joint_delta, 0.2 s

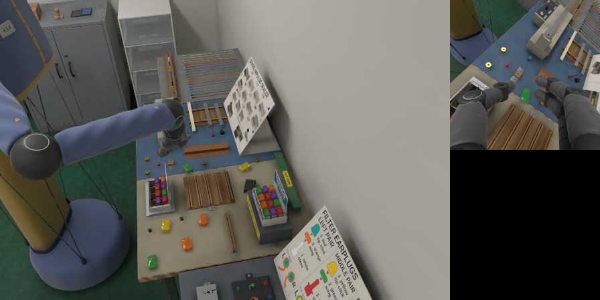R joints 68 41 -88 96 -62 12 91, 687 -83 156, -22 52 -83, 66 70 26, 36, tips 0 -30 177, 15 28 178, -15 29 179. Torso joints 919. Base. Camera 1051 -1227 1188, -10 74 -67, 99 10 -3

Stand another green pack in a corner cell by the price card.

R523432457425460511464499t500501500i500500499m500499500 T499 B500500500
